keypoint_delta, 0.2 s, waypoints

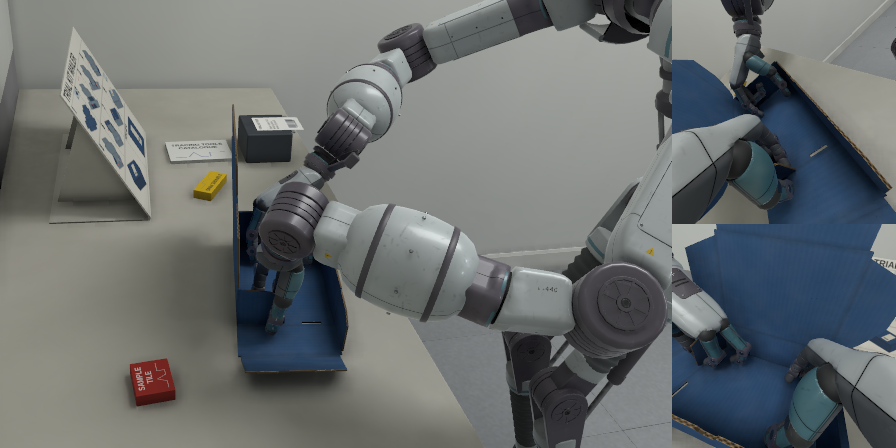R -27 749 1153, 6 93 -37, -99 1 -15, 50, tips 22 9 154, 22 105 155, 9 55 93. L -29 751 964, -10 98 -16, 20 -14 -97, 33, tips 21 -40 153, 30 -72 149, 5 -115 147. Base. Camera 772, 5 50 86, 99 -10 0

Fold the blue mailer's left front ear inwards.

R498525498508498502499502502t498501500i498504500m500501500 L496519500509493477505503502t497514500i499494499m503506503 B500500500
